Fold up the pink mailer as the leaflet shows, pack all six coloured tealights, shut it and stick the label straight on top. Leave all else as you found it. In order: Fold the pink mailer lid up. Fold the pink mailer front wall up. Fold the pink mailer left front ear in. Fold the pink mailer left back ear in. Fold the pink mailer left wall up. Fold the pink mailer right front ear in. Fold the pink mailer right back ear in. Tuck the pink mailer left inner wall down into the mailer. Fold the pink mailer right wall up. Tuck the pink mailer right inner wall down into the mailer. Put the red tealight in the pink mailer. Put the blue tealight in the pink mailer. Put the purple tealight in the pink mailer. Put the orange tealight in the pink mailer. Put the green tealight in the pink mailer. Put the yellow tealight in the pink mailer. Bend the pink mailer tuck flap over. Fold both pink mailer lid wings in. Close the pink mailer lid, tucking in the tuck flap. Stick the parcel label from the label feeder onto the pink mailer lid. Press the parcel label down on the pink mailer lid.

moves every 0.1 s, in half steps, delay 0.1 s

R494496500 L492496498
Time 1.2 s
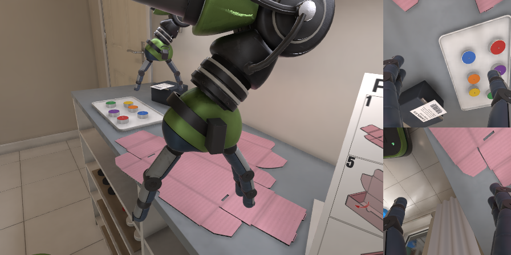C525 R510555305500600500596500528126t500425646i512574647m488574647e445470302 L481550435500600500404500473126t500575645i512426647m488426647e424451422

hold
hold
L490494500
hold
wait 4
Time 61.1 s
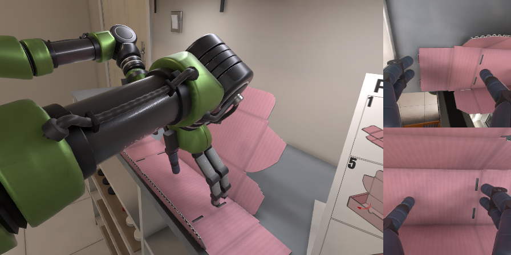C525 R511571337519598510569494428105t500438645i512560647m488560647e458518252 L476568391513598484560480422105t500562646i512440647m488440647e399516348

R487496513 L500528500
L501516498
R498498503 L504506495
L506502489
L508500486
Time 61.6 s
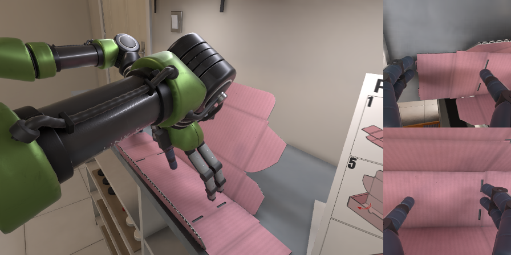C525 R510571339524596513568493427105t500438645i512560646m488560647e455519250 L477573391512598483559479422105t500562646i512440647m488440647e401515350

L508498483
L509498484
L509498484
L509500484
L509500484
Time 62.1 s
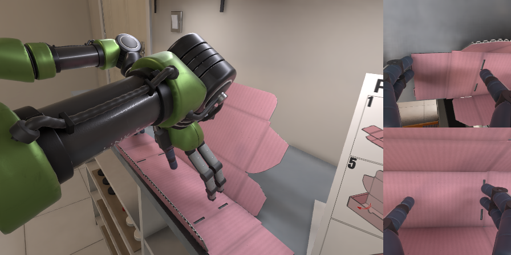C525 R510570339524596514568493427105t500438645i512560646m488560647e455519250 L478572388512598484559480422106t500562646i512439647m488439647e401516349

L507500488i500500499m500500499
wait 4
Li500500501m500500501
hold
L497498498
Lm500501500
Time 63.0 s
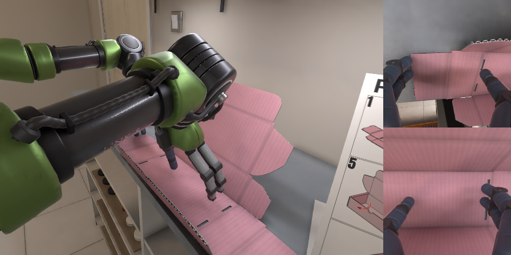C525 R510571339524596514568493427105t500438645i512560646m488560647e455519250 L480573386512598484559479422106t500562646i512439647m488439647e401516348

Li500501500
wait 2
R497502500 L498478499
R498506503 L494460498501498498500
R498510503 L474454495508498496500
R497512500 L446466491516498495500
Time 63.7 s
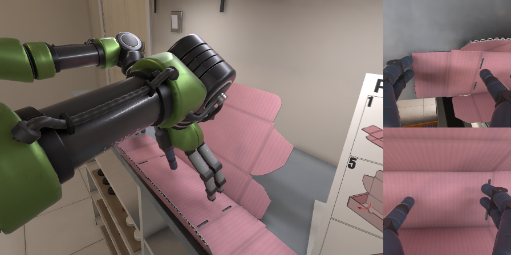C525 R509571340524596513568493427105t500438645i512560646m488560647e455519250 L479570386513598484559480422106t500562646i512439647m488439647e401516348

R497514498 L411484488526496492500
R497514498 L385498485533496490500
R498512499 L372508483537494488500
R498512499 L368512482540494488500
R500512500 L381514474541494489500
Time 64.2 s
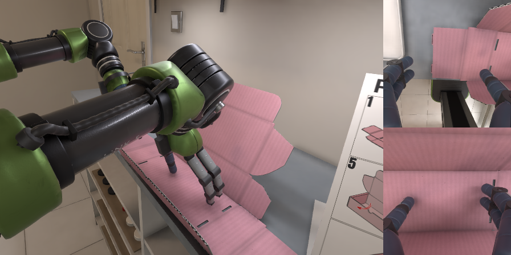C525 R509574340524596513568493427105t500438645i512560646m488560647e456519250 L463567385518598500560489421106t500562646i512439647m488439647e386519333

R500514497 L407516464541494489500
R500518497 L461514440541494489500
R500520497498500499500 L513512424537494491500
R500520497 L541502446528496493500
Rt500500501 L549492482
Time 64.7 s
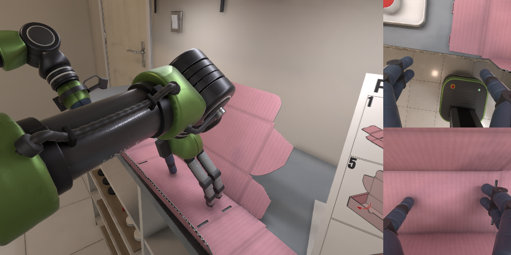C525 R509575340523596516568495427106t500438645i512560646m488560647e456518250 L449570377525593528564506423106t500562646i512439647m488439647e366515311

R498518499 L551482512505500496500
Rt500501501 L551480522
L555478517
Rt500500501 L556480505
L556482493t500501499
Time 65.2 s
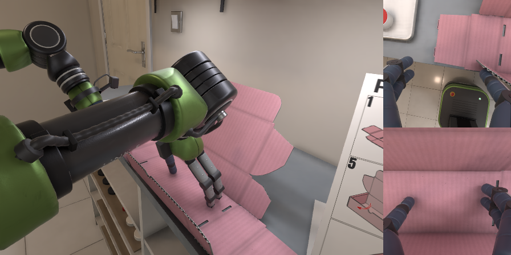C525 R509575340522596517568497427105t500438645i512560646m488561646e456519250 L459567376527590534564510424105t500561646i512439647m488439647e366516316

L555488481
L547492468
Rm500499500 L542498459
L528504451
L519508449
